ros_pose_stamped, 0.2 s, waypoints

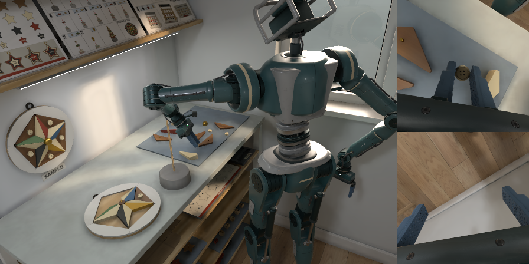R 39 -334 630, 0 2 -100, 95 33 1, 110. L 331 322 921, -29 -44 -85, -84 54 0, 22. Base. Camera -926 670 1700, 84 -24 -48, -32 -95 -8
right_pose: {position: {x: 0.0386, y: -0.3339, z: 0.6298}, orientation: {x: -0.581, y: -0.814, z: -0.008, w: 0.004}}
right_gripper: {position: 0.1100}
left_pose: {position: {x: 0.3309, y: 0.3222, z: 0.9213}, orientation: {x: 0.459, y: -0.845, z: 0.130, w: 0.242}}
left_gripper: {position: 0.0217}
base: {forward: 0.0000, left: 0.0000, turn_left: 0.000}

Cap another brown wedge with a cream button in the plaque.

right_pose: {position: {x: 0.0392, y: -0.3343, z: 0.6302}, orientation: {x: -0.580, y: -0.815, z: -0.008, w: 0.005}}
left_pose: {position: {x: 0.3965, y: 0.3704, z: 0.9434}, orientation: {x: 0.671, y: -0.689, z: 0.190, w: 0.198}}
left_gripper: {position: 0.0000}
base: {forward: 0.0004, left: -0.0005, turn_left: 0.000}
